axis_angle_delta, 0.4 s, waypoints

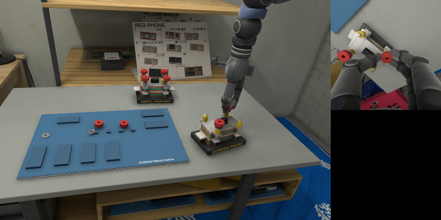R 595 -330 122, 0 0 -100, 44 -90 0, 20, tips 0 -22 176, 15 21 177, -15 21 178. Base. Camera 170 295 522, 66 -54 -52, -60 -80 7

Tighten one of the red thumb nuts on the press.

position: 0.2 0.0 -0.2; rotation: 0.00 0.00 -1.00 33.4; gripper: 0.3; thumb: 0.0 2.3 -1.0; index: 0.0 -1.7 -0.6; middle: 0.0 -2.0 -0.7
